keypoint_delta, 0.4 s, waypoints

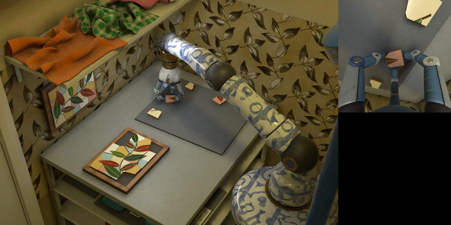R -4 1175 1482, 0 100 -1, -75 1 66, 50, tips 0 -33 147, 28 17 146, -29 17 147. Base. Camera 1206, -1 65 76, 100 1 0

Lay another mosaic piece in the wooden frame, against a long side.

R501509499490501509509500493t500509500i495497500m505497500 B500500500
